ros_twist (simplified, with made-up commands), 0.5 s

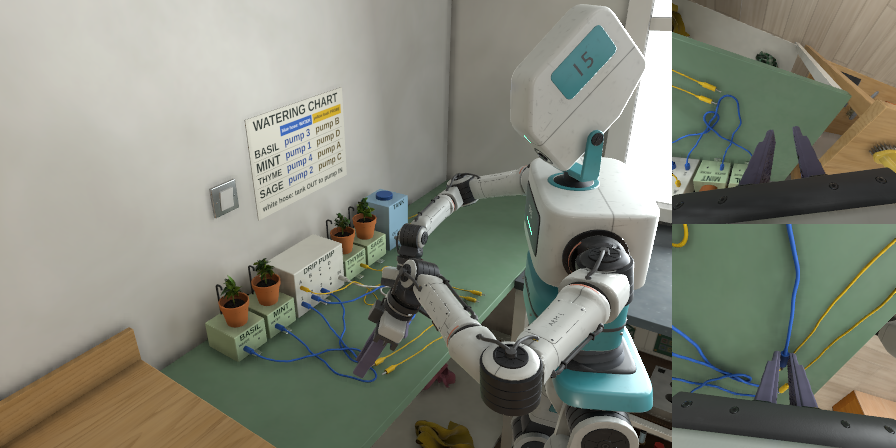R 440 -46 35, 10 39 -91, -97 26 0, 14. L 497 231 155, 47 0 -88, 1 100 1, 31. Base. Camera 329 1154 955, 19 -88 -44, -98 -19 -6

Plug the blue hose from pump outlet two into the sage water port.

right_twist: {linear: {x: 0.028, y: -0.185, z: 0.054}, angular: {x: 0.00, y: -0.01, z: -0.89}}
right_gripper: {position: 0.000}
left_twist: {linear: {x: 0.000, y: 0.000, z: 0.000}, angular: {x: 0.00, y: 0.00, z: 0.00}}
left_gripper: {position: 0.031}
cmd_vel: {linear: {x: 0.000, y: 0.000}, angular: {z: 0.000}}
